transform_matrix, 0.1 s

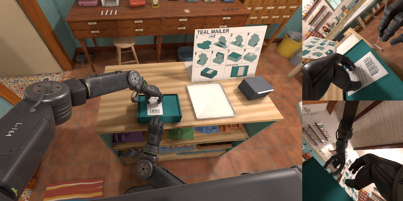R 406 -74 934, 82 -42 -39, 40 -6 91, 21, tips 13 22 104, 20 56 105, 5 56 105, -8 34 56, -18 33 50. L 527 -79 908, 0 -2 -100, -3 100 -2, 37, tips 12 -15 104, 20 -65 105, 6 -65 105, -8 -34 55, -17 -33 50. Base. Head -8 55. Camera 121 -7 1510, 57 -8 -82, -14 -99 0
right matrix: 0.408 0.405 0.818 0.406 0.904 -0.057 -0.423 -0.074 -0.125 0.913 -0.389 0.934; gripper: 0.021; thumb: 0.013 0.022 0.104; index: 0.020 0.056 0.105; middle: 0.005 0.056 0.105; ring: -0.008 0.034 0.056; little: -0.018 0.033 0.050
left matrix: -1.000 -0.031 0.001 0.527 -0.031 0.999 -0.019 -0.079 0.000 -0.019 -1.000 0.908; gripper: 0.037; thumb: 0.012 -0.015 0.104; index: 0.020 -0.065 0.105; middle: 0.006 -0.065 0.105; ring: -0.008 -0.034 0.055; little: -0.017 -0.033 0.050
base: 0.000 0.000 0.000
head: -0.141 0.961

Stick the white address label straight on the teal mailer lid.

right matrix: 0.335 0.407 0.850 0.407 0.934 -0.024 -0.356 -0.138 -0.124 0.913 -0.388 0.948; gripper: 0.022; ring: -0.008 0.034 0.055; little: -0.017 0.033 0.050
left matrix: -1.000 -0.030 0.001 0.514 -0.030 0.999 -0.038 -0.081 0.000 -0.038 -0.999 0.917; gripper: 0.025; thumb: 0.012 -0.028 0.102; index: 0.020 -0.065 0.106
